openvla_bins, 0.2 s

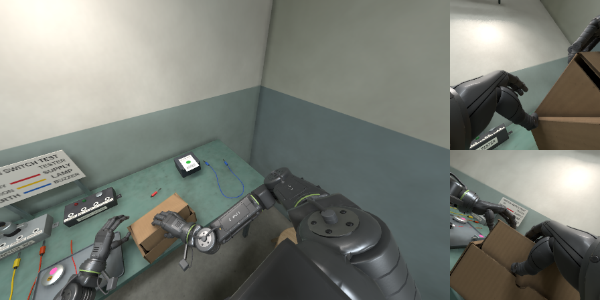R -235 288 548, -68 43 60, -61 -78 -13, 49, tips 13 9 104, 17 70 105, 3 70 105, -10 68 102, -23 65 92. L -364 282 556, 22 -12 97, 14 99 9, 48, tips 13 -8 102, 17 -69 106, 3 -69 105, -11 -70 102, -23 -71 92. Base. Camera 1504, 0 -77 -64

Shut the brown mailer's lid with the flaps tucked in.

128 129 128 128 128 128 106 129 133 128 128 126 128 128 127 128 128 128 128 128 129 128 128 128 128 128 128 128 184 128 128 128 128 128 128 128 128 128 128 128 128 128 128 128 128 128 128
